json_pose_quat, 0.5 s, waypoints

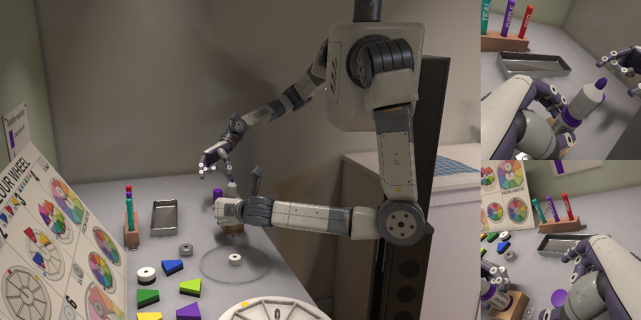R 463 -142 127, -18 78 -60, 98 21 -2, 50, tips 15 4 125, 15 94 126, 6 43 75, -10 40 66, -21 39 59. L 409 10 76, -13 -89 -44, -99 15 0, 23, tips 15 -28 124, 24 -66 125, 7 -66 125, -10 -43 56, -22 -41 51. Camera 386 1118 568, 0 -95 -30, -100 0 0
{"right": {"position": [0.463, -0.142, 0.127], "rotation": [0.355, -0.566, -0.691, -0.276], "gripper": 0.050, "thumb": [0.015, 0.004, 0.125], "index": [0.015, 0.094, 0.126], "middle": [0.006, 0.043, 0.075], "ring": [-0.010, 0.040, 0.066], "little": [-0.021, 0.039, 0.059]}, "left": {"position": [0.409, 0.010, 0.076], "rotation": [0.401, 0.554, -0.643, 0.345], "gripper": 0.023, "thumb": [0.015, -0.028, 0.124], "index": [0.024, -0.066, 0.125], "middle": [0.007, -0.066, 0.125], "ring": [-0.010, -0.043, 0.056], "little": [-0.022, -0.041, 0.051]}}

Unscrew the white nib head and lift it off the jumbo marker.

{"right": {"position": [0.454, -0.122, 0.156], "rotation": [0.302, -0.658, -0.649, -0.232], "gripper": 0.026, "thumb": [0.015, 0.017, 0.125], "index": [0.015, 0.073, 0.126], "middle": [0.006, 0.043, 0.074]}, "left": {"position": [0.409, 0.010, 0.077], "rotation": [0.402, 0.554, -0.642, 0.344], "gripper": 0.009, "thumb": [0.021, -0.069, 0.104], "index": [0.021, -0.044, 0.117], "middle": [0.005, -0.045, 0.116], "ring": [-0.011, -0.042, 0.056], "little": [-0.021, -0.040, 0.053]}}
